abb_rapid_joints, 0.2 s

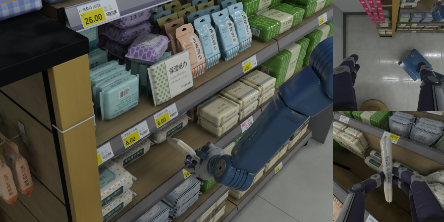R joints 126 -2 100 -87 -53 18, 592 -403 954, 24 -80 -55, 61 56 -56, 9, tips 0 -14 146, 12 12 147, -12 11 147. L joints 172 6 70 5 -85 41, 544 231 1379, 27 -18 -95, -72 -69 -8, 126, tips 0 75 145, 12 -74 147, -12 -74 147. Torso joints 741. Camera 740 364 1681, -6 -80 -59, -100 4 5
T_ROB_R: MoveAbsJ [125.6,-1.8,99.8,-87.3,-52.9,17.9], vmax, fine, tool0;
T_ROB_R: g_MoveTo 8.7;
T_ROB_R: Set_thumb [0.0,-14.2,145.8];
T_ROB_R: Set_index [11.5,11.6,147.0];
T_ROB_R: Set_middle [-11.5,11.5,147.2];
T_ROB_L: MoveAbsJ [171.8,6.0,70.0,4.8,-85.1,41.5], vmax, fine, tool0;
T_ROB_L: g_MoveTo 126.1;
T_ROB_L: Set_thumb [0.0,75.1,145.5];
T_ROB_L: Set_index [11.5,-74.1,146.5];
T_ROB_L: Set_middle [-11.5,-74.1,146.5];
Set_torso [740.7];

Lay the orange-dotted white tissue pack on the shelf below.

T_ROB_R: MoveAbsJ [122.5,-1.0,99.4,-94.0,-56.2,14.4], vmax, fine, tool0;
T_ROB_R: g_MoveTo 5.8;
T_ROB_R: Set_thumb [0.0,-12.0,144.9];
T_ROB_R: Set_index [11.5,10.9,146.8];
T_ROB_R: Set_middle [-11.5,10.5,146.9];
T_ROB_L: MoveAbsJ [171.8,6.0,69.9,4.8,-85.1,41.5], vmax, fine, tool0;
